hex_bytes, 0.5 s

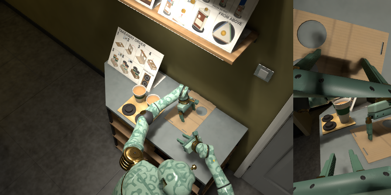R 200 1523 754, -55 53 65, 76 0 65, 36. L 268 1597 964, 28 93 -25, -67 0 -74, 110. Base. Camera 1615, -1 82 57, 100 1 0

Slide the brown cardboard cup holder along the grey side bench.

800800800800800800AC17FCB1C806800800800000800800800
